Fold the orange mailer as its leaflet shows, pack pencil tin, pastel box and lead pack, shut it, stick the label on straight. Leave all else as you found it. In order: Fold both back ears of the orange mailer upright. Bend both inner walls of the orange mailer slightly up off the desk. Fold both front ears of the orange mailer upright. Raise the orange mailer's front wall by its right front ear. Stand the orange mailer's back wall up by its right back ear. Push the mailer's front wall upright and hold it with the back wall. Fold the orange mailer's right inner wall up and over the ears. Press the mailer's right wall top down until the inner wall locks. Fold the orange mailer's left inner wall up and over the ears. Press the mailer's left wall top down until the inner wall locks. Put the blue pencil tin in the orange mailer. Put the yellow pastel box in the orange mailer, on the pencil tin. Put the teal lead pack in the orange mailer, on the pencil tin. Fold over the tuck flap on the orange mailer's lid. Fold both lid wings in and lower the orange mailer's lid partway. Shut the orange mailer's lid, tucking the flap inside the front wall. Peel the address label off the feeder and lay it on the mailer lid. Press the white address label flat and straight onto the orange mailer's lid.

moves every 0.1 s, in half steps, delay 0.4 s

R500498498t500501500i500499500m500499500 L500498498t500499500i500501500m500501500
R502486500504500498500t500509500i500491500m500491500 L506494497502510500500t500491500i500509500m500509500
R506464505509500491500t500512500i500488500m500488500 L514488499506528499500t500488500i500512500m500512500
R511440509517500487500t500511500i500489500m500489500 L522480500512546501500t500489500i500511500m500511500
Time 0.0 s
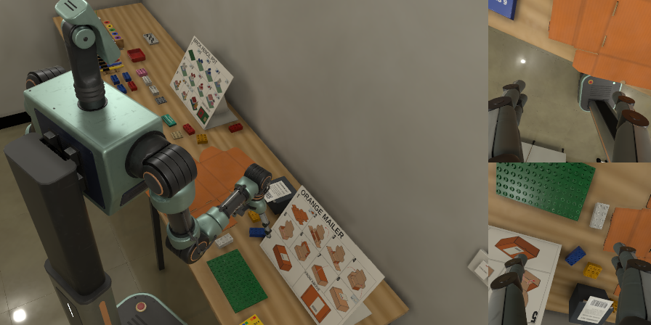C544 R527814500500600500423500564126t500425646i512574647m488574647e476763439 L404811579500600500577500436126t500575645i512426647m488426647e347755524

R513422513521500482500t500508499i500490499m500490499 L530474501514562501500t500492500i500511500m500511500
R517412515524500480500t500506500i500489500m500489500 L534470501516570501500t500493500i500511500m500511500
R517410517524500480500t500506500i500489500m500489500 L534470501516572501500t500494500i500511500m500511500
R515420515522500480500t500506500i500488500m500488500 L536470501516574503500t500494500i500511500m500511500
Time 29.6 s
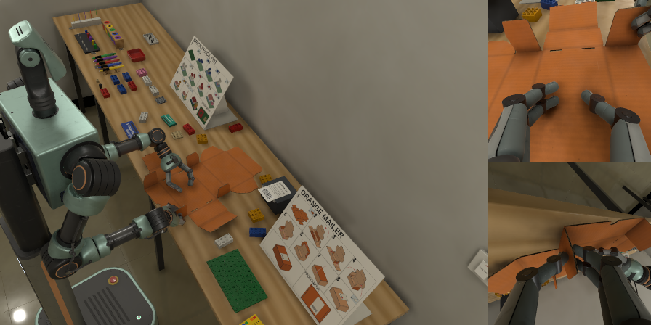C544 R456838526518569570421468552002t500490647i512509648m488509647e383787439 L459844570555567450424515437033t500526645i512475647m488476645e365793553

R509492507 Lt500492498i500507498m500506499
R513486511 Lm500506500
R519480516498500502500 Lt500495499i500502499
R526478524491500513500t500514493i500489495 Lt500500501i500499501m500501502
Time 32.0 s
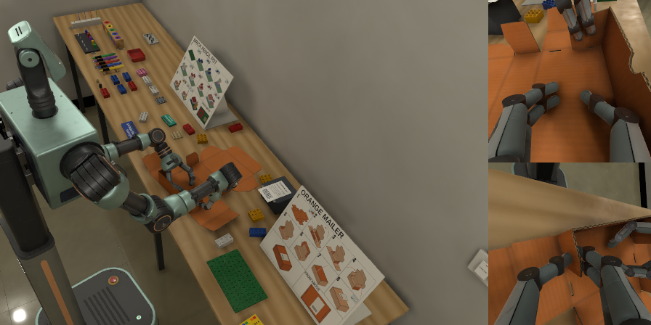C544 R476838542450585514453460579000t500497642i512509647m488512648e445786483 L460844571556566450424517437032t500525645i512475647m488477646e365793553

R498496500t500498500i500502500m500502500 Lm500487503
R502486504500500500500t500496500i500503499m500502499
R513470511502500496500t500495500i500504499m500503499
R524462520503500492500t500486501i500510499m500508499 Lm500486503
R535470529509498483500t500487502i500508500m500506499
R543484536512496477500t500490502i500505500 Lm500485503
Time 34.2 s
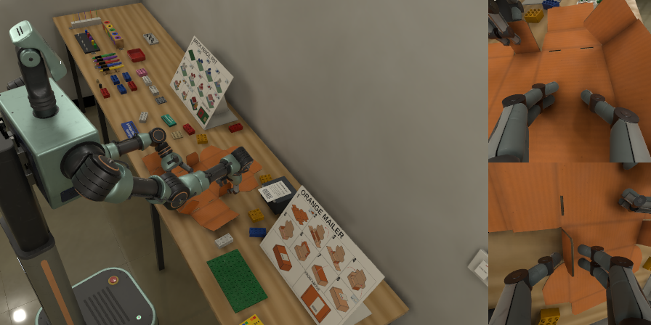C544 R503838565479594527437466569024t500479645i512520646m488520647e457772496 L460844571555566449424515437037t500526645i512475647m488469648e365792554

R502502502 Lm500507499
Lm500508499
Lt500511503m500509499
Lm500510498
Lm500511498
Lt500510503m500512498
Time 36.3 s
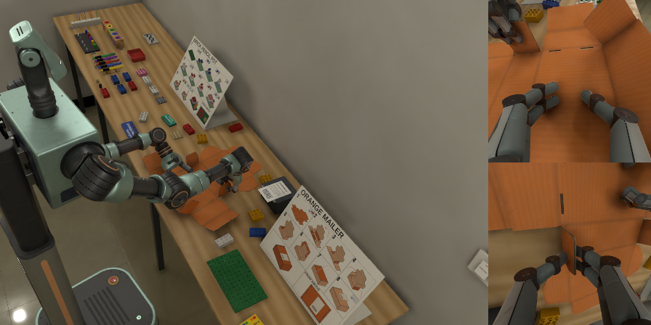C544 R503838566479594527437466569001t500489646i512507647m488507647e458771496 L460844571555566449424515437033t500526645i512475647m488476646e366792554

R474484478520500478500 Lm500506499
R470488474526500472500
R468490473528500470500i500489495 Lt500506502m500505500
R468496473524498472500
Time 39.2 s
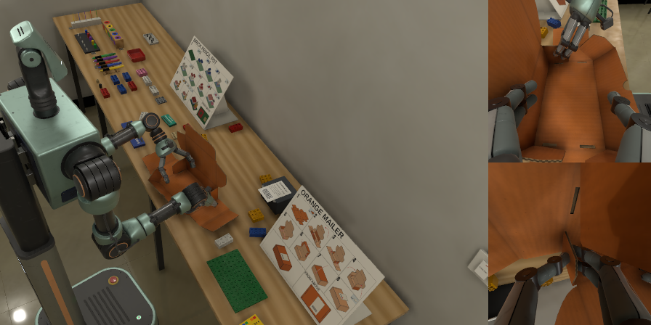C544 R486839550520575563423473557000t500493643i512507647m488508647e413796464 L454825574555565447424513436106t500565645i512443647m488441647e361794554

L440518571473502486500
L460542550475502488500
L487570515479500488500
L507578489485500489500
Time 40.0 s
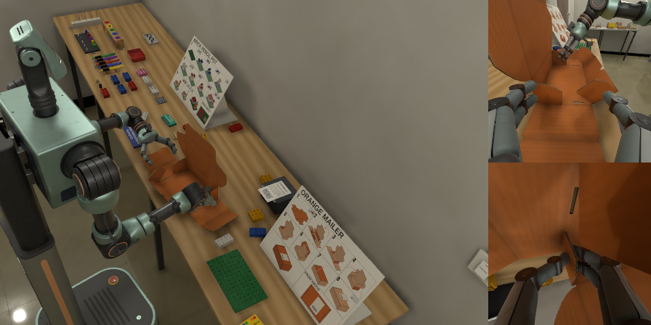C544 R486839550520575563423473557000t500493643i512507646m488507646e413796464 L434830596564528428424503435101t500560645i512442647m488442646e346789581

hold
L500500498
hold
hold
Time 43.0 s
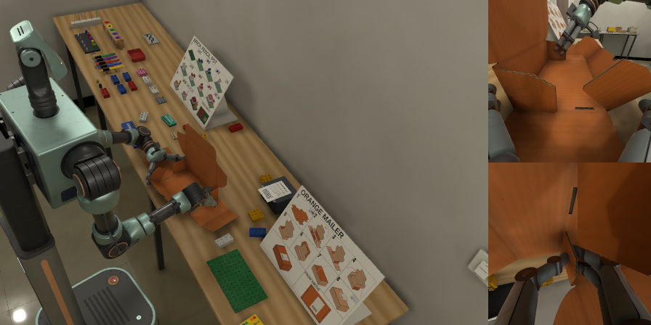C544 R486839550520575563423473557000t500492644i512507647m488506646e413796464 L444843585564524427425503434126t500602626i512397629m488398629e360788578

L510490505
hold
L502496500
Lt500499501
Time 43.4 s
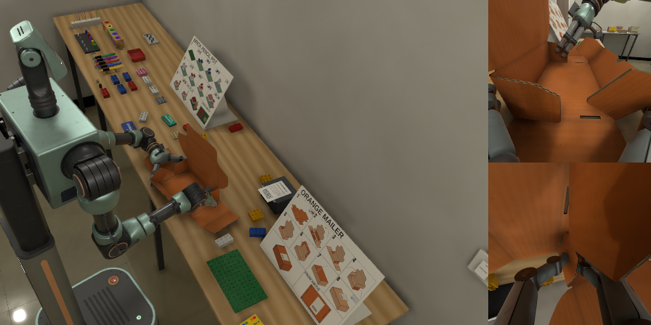C544 R486839550520575563423473557000t500492644i512508647m488505646e413796464 L448842583564525427424504435126t500603625i512397629m488398629e363788576

hold
Lt500493507i500505505m500506505
Li500517513m500516512
Lt500492508i500521514m500517512
Lt500489510i500514509m500517511
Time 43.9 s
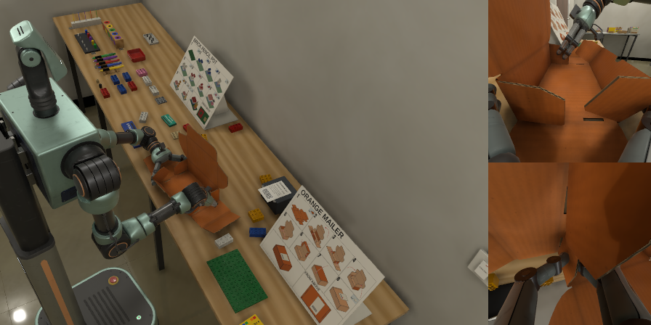C544 R486839550520575563423473557000t500492644i512508647m488505646e413796463 L449841583564524427424504435126t500603625i512397629m488398629e364787577

Lt500477516i500518510
Lt500473517i500523511m500508505
Rt500510497i500481489m500487494 Lt500472515i500523510m500510505
Lt500471513i500523509m500512505
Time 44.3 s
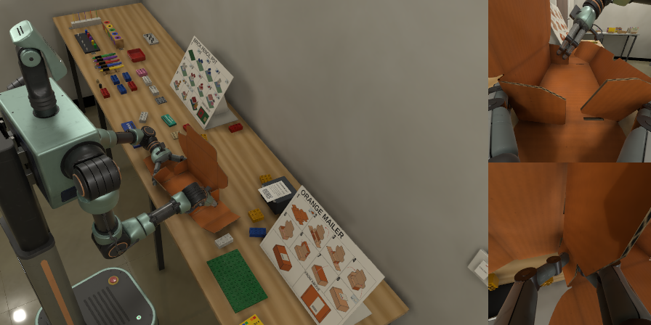C544 R486839550520575563423473557000t500492644i512508647m488505646e413796463 L449841584564524427424503435126t500599630i512410639m488412639e364787577

Lt500471513i500523509m500512505
Lt500471512i500523508m500512504
hold
hold
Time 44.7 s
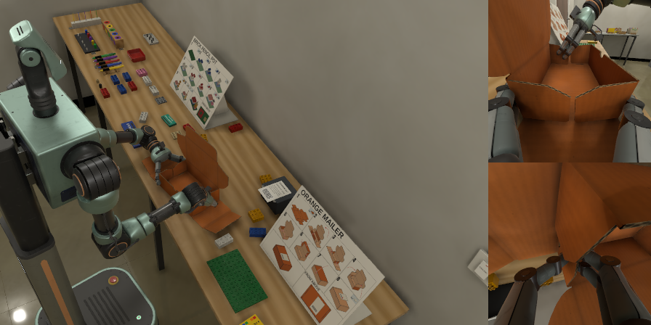C544 R486839550520575563423473557000t500491644i512507647m488505646e413796463 L448841584564524427424503435126t500585640i512418643m488420644e364787577

hold
R496508500t500508497i500485492m500491495
R496502500t500503499i500495498m500497499
R496496498t500499500i500501500m500501500
R496486500t500498500i500502500m500502500
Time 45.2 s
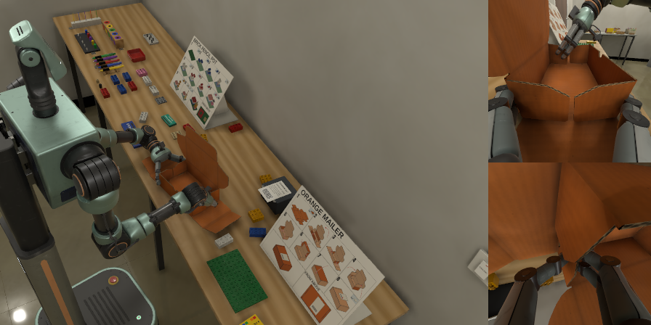C544 R486839550520575563423473557000t500491644i512507647m488505646e413796463 L448841584563524426423502436126t500584641i512419643m488422644e364786578

R496464500500498502500t500498500i500504500m500504500
R496440500500498502500t500499499i500505500m500505500
R494432497497500506500t500490499i500513500m500515500
R493436491491500511500t500484499i500514499m500517500
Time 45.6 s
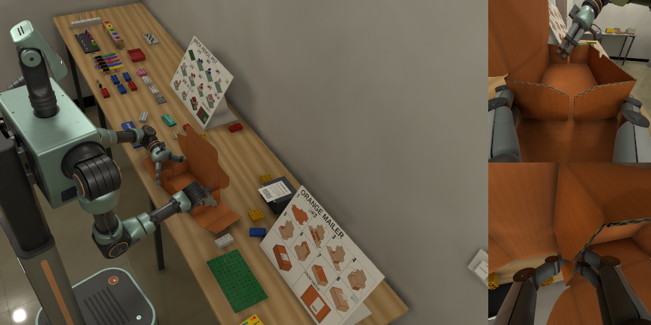C544 R486838550520576562423473557002t500488645i512508647m488505646e413796464 L449841584563524426423502436126t500584641i512419643m488422644e364786578

R493458485483498517500t500489500
R490476479478498524500t500496501i500506500 L498502498
R490490477478500526500 L492502505
R492496473478500528500 L483502511
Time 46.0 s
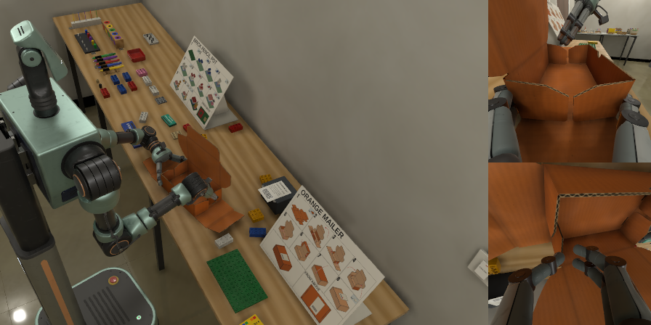C544 R485826550517578561424471558017t500481645i512516647m488514646e413796466 L449841583564524427424502435126t500583642i512418642m488421643e364787577

R501502464482498530500 L473502518
R516506454486496529500 L466502523
R539512440495496531500 L464502525
R556518431503496530500 L464502525
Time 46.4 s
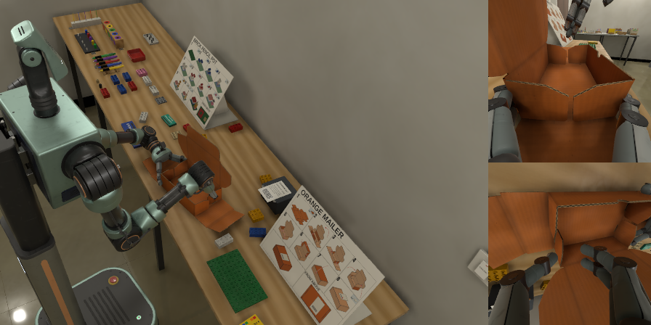C544 R483822545502588548428468562034t500473646i512524647m488525646e421795470 L449841584564524427424502435126t500582642i512418642m488420643e364787577

R551528441504498522500 L464502525
R535538461503500514500 L460502527
R513536485503500506500 L460502527
R500528496 L462502527
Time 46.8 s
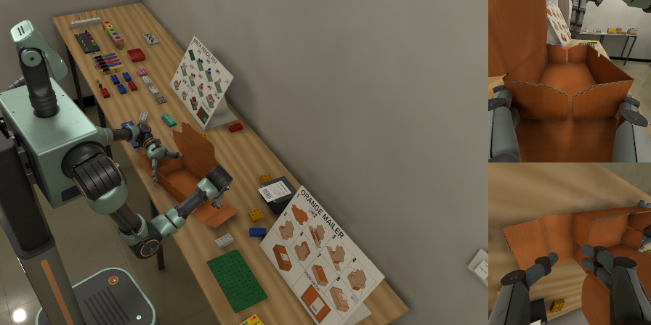C544 R488824534481589541435458563034t500474646i512525647m488525646e438793463 L443841589564524427425502434126t500582643i512417642m488420643e360787579

R496516500 L470502523
L475502516
L483502508
hold
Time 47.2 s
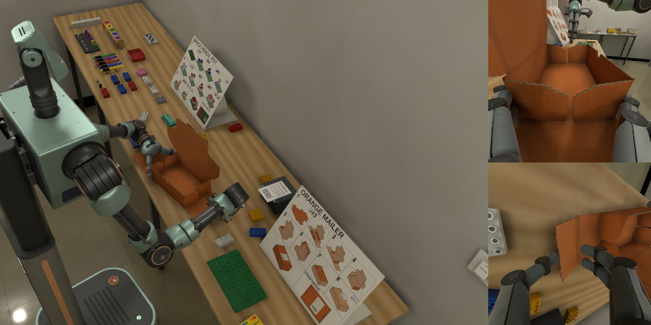C544 R494832527472586542439450562034t500474646i512525647m488525646e448790453 L436841594564524427425502434126t500582643i512417642m488420643e357786583

hold
hold
hold
hold
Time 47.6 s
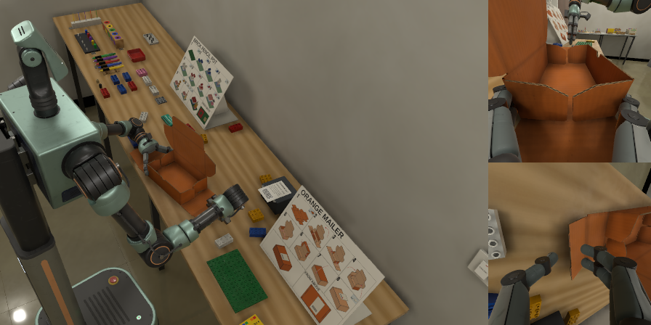C544 R494833527473586542439450562034t500474646i512525647m488525646e448790453 L433841597564524427425502434126t500582643i512417642m488420643e355785585

hold
R498496498
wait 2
R498498500
hold
Rt500505500i500496500m500497501
R501502506500498502500t500506500i500495500m500496501
R501508512502496502500t500506500i500495500m500496500
R503514516502496502500t500506500i500495500m500494500 L494502501
R506518518502496502500t500506500i500495500m500494500
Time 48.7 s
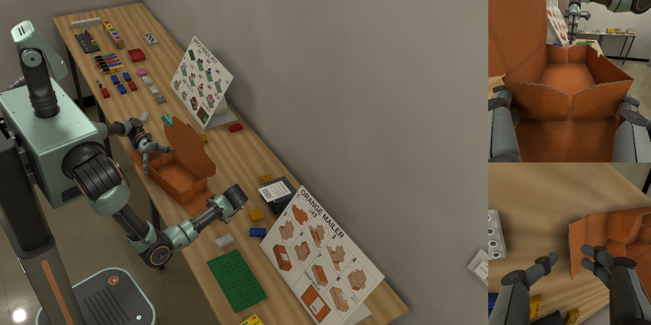C544 R494833527473586542439450562034t500474646i512524647m488525646e448790453 L433841597564524427425502434126t500582643i512417642m488420643e355785585

R508520521502496502500t500506500i500495500m500495500
R504518522502496502500t500506500i500495500m500494500
R492512523t500506500i500495500m500494500
R482504524t500506500i500495500m500494500
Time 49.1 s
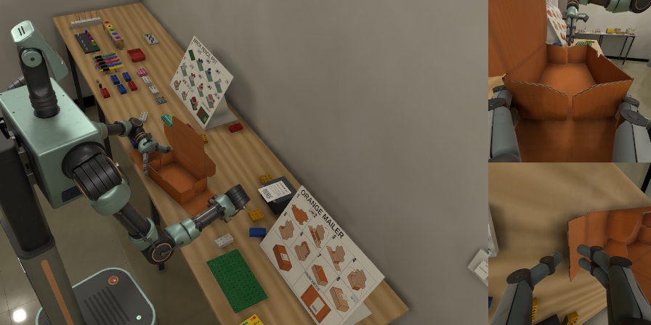C544 R495835530470585543438449560020t500482646i512519647m488520647e448790456 L433841597564524427425502434126t500582643i512417642m488420643e355785585

R474496524496500494500t500506500i500495500m500494500
R472492526489500489500t500500499i500495500m500494500
R472490524487502487500i500499500m500494500
R478492520489502489500t500506498i500498499m500497499
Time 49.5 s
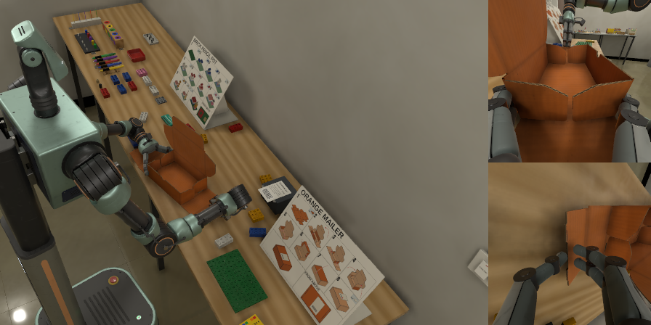C544 R495839534468585543438447558007t500489646i512513647m488513647e450789462 L433841597564524427425502434126t500582643i512417642m488420643e355785585

R485494513493500493500t500513495i500494497m500496497
R491496509496500496500t500518492i500490495m500493495
Rt500516492i500490495m500490494
R496496502t500515493i500489495m500489495
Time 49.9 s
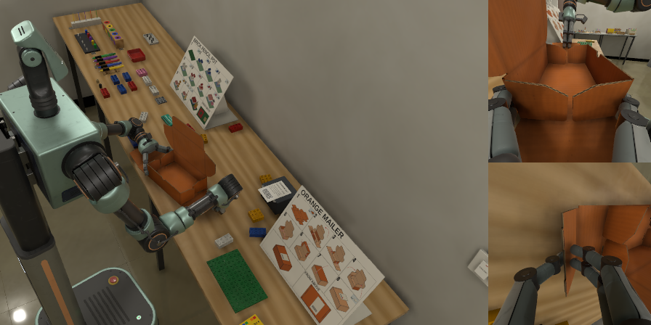C544 R489838540475589537434456561002t500488646i512509647m488507647e443791467 L433841597564524427425502434126t500582643i512417642m488420643e355785585

R492484505
R487470511
R481460518
R478454522
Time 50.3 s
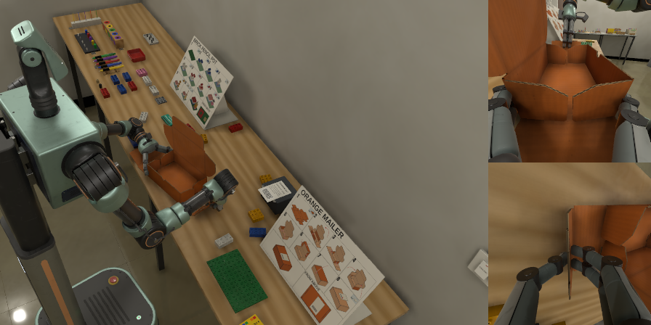C544 R488837541477591534433460563000t500493645i512508646m488507646e440791471 L433841597564524427425502434126t500582643i512417642m488420643e355785585

R474452526 Li500505503m500501502
R470456531 Li500508505m500502503
R468462531502500502500 Li500514508m500506505
R466466531504500504500t500512494i500488494m500487493 Lt500479508i500520510m500516508
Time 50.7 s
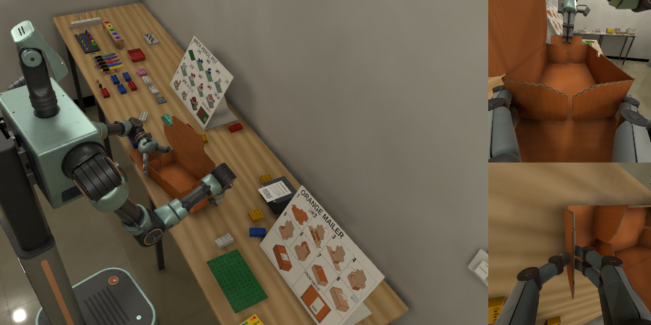C544 R485831544477591534433460563000t500494645i512508646m488508646e439791473 L433841597564524427425502434126t500582643i512417642m488420643e355785585

R467472533509498509500 Lm500520509
R467480533513498515500 Li500519510m500519509
R470486531514498521500
R472490528512498521500t500510496i500485493m500484493
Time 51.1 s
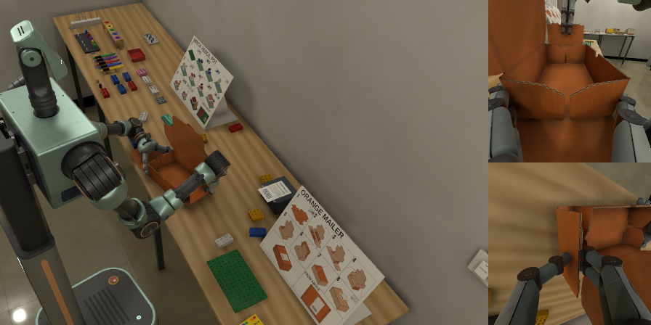C544 R479822550477591535434459563000t500494644i512509647m488509647e434790480 L432841597564524427424502435126t500578645i512411639m488411640e355785585

R483496515507500513500
R493500507504500506500
hold
R498500500
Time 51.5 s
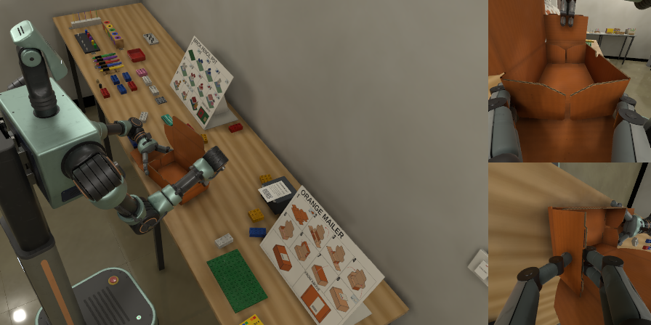C544 R472818557466584542438447558000t500495644i512511647m488511647e433789483 L432841597564524427425502434126t500578645i512411639m488414641e355785585

Rt500507497i500488494m500487494
R498498500t500502499i500496498m500496498
R498494500t500499500i500501500m500501500
R498486500t500498500i500502500m500502500
R502480496502500502500t500496501i500503500m500503500
R518480480508500505500t500496500i500504499m500504499
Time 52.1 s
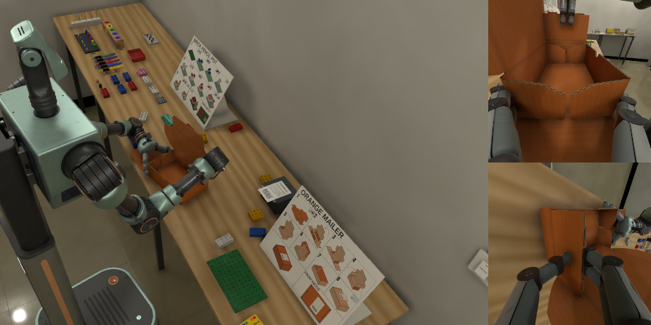C544 R471817559463582544440443557000t500495644i512511647m488511648e433789484 L432841597564524427425502434126t500578645i512411639m488414641e355785585

R535482463513500509500t500486501i500511499m500511499
R546490452515498513500t500475500i500519499m500518499
R548502450515498513500t500479500i500515499m500515499
R550508448515500513500t500489500i500508500m500509500
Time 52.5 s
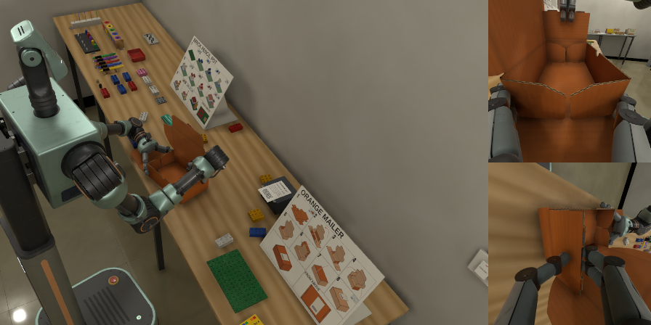C544 R471815559463582544440443556005t500491644i512514648m488514648e434789484 L432841598564524427424502434126t500578645i512411639m488414642e355785585

R550514448515500513500t500498500m500503500
R544524454513498513500
R537534461513498513500
R528546470513500511500
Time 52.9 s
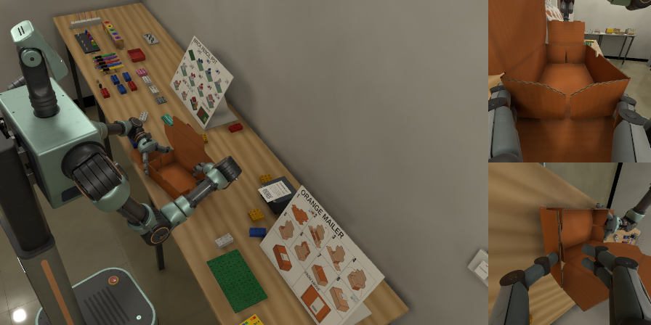C544 R480813550456574552445433549042t500470645i512529647m488528647e446789471 L432841597564524427424502435126t500578645i512411640m488414641e355785585

R518554478511500509500
R502552496507498507500
R487546513506498505500
R472532526504500504500
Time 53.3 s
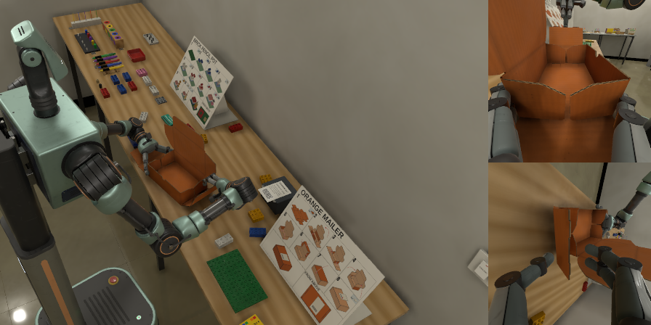C544 R489818540449563558452423541046t500468645i512531647m488531647e455787460 L432841597564524427424502435126t500578645i512411640m488414641e356785585

R465518535
R457506542498500496500
R455498542494500495500
R455494542489502491500
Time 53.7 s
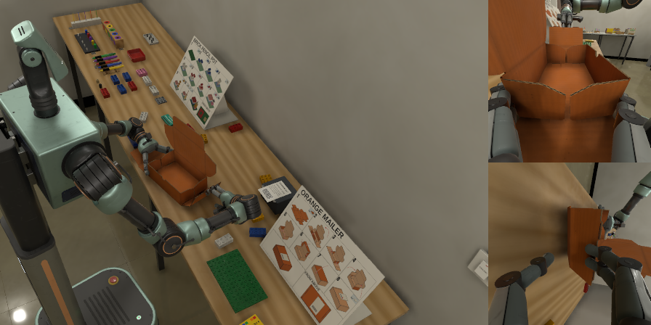C544 R491829539444555562457417535046t500468645i512531647m488531647e456786461 L433841597564524427424502435126t500578645i512411640m488414642e356785585

R457492542485502485500
R459492540480502480500
R461492537478502478500
R463494533480502480500
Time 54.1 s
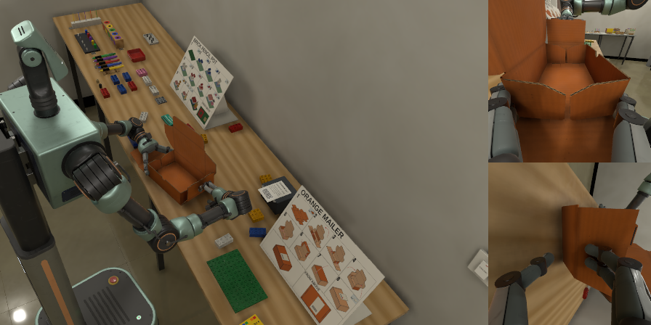C544 R482831548445557561456418537046t500468645i512531647m488531647e450789466 L433841597564524427424502435126t500578645i512411640m488414641e356785585

R465500533483502485500i500506502
R470506527489502491500i500508503
R478508520i500507502
R487508509498500498500
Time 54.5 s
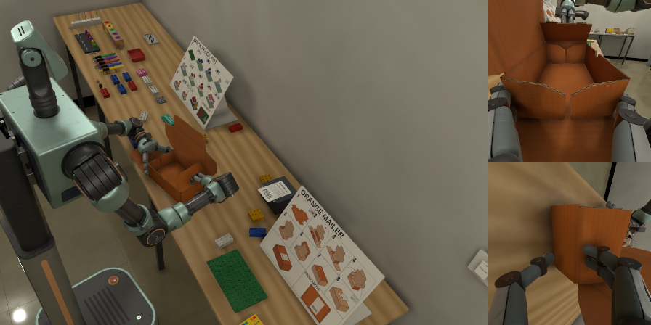C544 R474830556455571554446430547043t500468645i512525645m488531647e440791474 L432841598564524427424502434126t500578645i512411639m488414641e356785585

Ri500502501
Rm500499499
Rt500504499i500496499m500496499
Rt500505499i500493498m500495499
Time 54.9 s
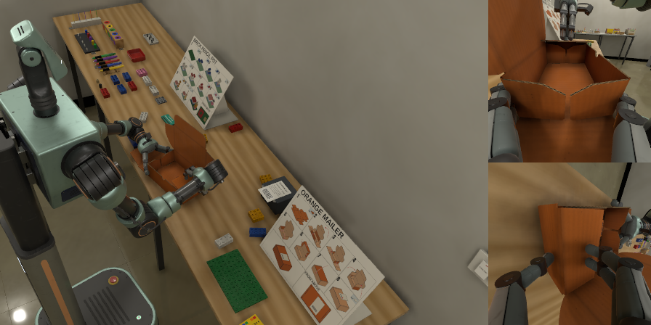C544 R469830561461578548442438553047t500468645i512532647m488531647e432791481 L432841598564524427425502434126t500578645i512411639m488414641e356785585

R500510498498500500500
R504516498496500500500t500505500
R506522497494500501500i500496500
R508524499496500498500m500496499
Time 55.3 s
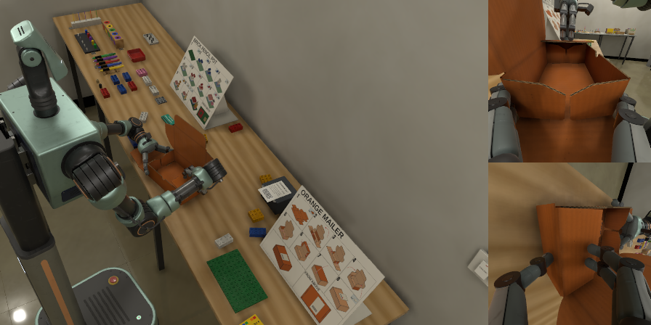C544 R468830562461579548442439554048t500467645i512534647m488531646e431790482 L432841598564524427425502434126t500578645i512411639m488414641e355785585

R508522501m500495499
R510520501
R512520499m500496500
R512516499
